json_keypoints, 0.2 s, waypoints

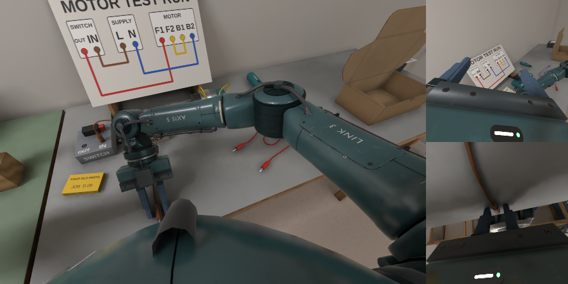R 288 94 16, -63 -12 -77, 19 -98 -1, 28. L 353 256 460, 87 -49 -7, -47 -77 -43, 110. Base. Head -9 49. Camera 106 -12 447, 65 -10 -75, -15 -99 0
{"right": {"points": [364.1, 108.6, 107.8, 283.9, 117.7, 15.8, 293.0, 71.0, 15.5]}, "left": {"points": [249.4, 315.3, 468.0, 322.7, 206.0, 432.0, 384.1, 306.3, 487.3]}, "base": [0.0, 0.0, 0.000], "head": [-0.149, 0.850]}

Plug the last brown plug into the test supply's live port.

{"right": {"points": [364.0, 108.4, 104.9, 286.5, 104.1, 12.9, 290.4, 84.4, 12.7]}, "left": {"points": [249.7, 315.5, 467.9, 323.1, 206.2, 432.0, 384.6, 306.5, 487.2]}, "base": [0.1, 0.0, 0.000]}
